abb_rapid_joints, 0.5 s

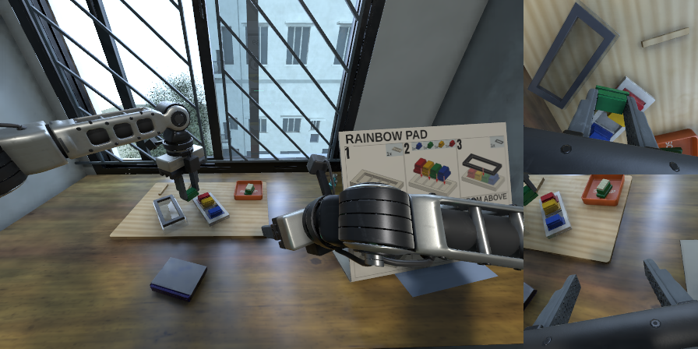R joints 85 25 -83 126 -132 75 -115, 410 48 101, 56 46 -69, 63 -78 0, 80. L joints 100 55 -96 84 95 -93 104, 497 337 70, 0 1 -100, 97 -24 0, 33. Torso joints 230. Base. Camera 127 24 378, 84 23 -50, 26 -96 0
T_ROB_R: MoveAbsJ [85.1,25.3,-83.0,126.3,-131.9,74.7,-115.1], vmax, fine, tool0;
T_ROB_R: g_MoveTo 80.0;
T_ROB_L: MoveAbsJ [99.9,55.1,-96.1,83.7,95.0,-92.8,104.4], vmax, fine, tool0;
T_ROB_L: g_MoveTo 32.9;
Set_torso [230.1];
Set_base [0.0,0.0,0.0];

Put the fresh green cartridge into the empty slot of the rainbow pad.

T_ROB_L: MoveAbsJ [99.8,49.9,-96.6,87.7,96.2,-91.6,89.3], vmax, fine, tool0;
T_ROB_L: g_MoveTo 22.9;
